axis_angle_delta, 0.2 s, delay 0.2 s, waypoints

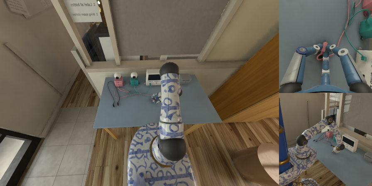R 503 -35 17, 28 64 -72, 96 -20 20, 3, tips 0 -16 146, 6 4 146, -4 4 145. Base. Camera 14 144 787, 60 -5 -80, -9 -100 0

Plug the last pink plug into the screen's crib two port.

position: 0.1 0.0 0.0; rotation: -0.78 -0.61 0.12 0.3; gripper: 1.9; thumb: 0.0 2.1 -1.1; index: -2.4 -1.4 -1.9; middle: 2.2 -1.4 -1.8
base: 0.0 0.0 0.0
